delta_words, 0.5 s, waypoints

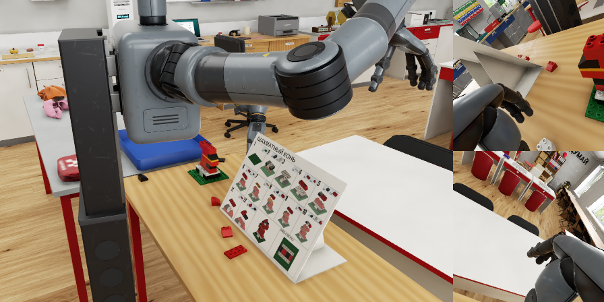R 383 227 888, 1 100 0, 95 -1 30, 96, tips 17 -13 122, 29 106 123, 6 107 125, -18 107 121. L 103 665 1450, -1 100 -1, 8 1 100, 58, tips 16 -9 123, 27 -84 125, 6 -84 125, -13 -40 67. Base. Camera 760, 0 40 91, 100 0 0

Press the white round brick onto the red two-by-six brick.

R left 1 L right 24 down 38 near 2 tipaway 1 ccw 11 close 1t500500500i500500500m500500500r500500500 B500500500
